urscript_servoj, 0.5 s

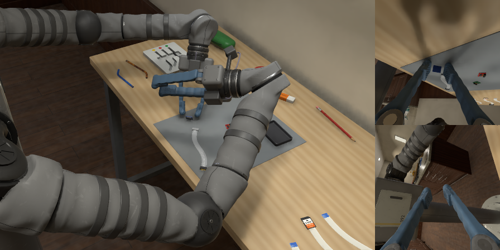R joints 55 15 -40 78 -103 130 -55, 440 27 225, -69 68 -26, 51 19 -84, 26. L joints 65 25 -61 58 -127 121 40, 581 135 20, -34 -43 -83, 79 -62 0, 29. Camera 110 -704 799, 36 66 -66, 89 -46 3
servoj([0.9591, 0.2565, -0.7009, 1.3531, -1.8037, 2.2631, -0.9598]) # right
rq_move(201) # right
servoj([1.1316, 0.4316, -1.0698, 1.0140, -2.2104, 2.1127, 0.7038]) # left
rq_move(196) # left

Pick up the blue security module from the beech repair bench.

servoj([1.1379, 0.4778, -1.1343, 1.3162, -2.4112, 2.0346, 0.9803]) # left
rq_move(217) # left
